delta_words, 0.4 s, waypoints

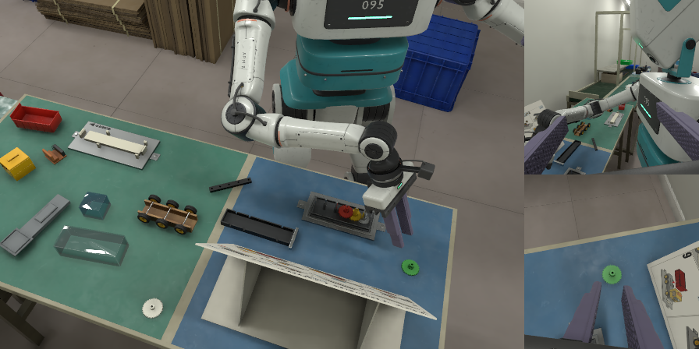R 316 885 510, 35 89 -29, -64 0 -77, 30. L 500 500 782, -100 10 3, 1 -20 98, 128. Camera 982, 0 79 61, 100 -1 0

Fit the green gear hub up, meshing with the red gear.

R right 37 down 71 near 31 ccw 2 L right 0
